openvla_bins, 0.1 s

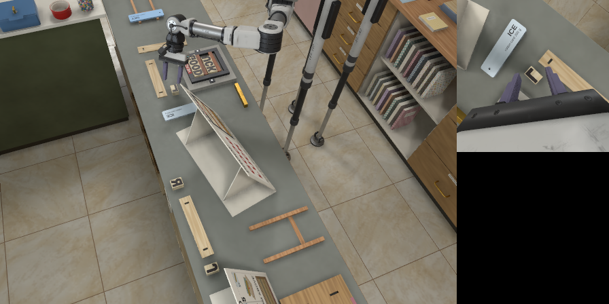R -233 -304 1522, -16 83 54, -95 -27 13, 50. Base. Camera 1212, 4 -53 -84

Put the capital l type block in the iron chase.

129 128 129 138 151 151 149 128 128 128
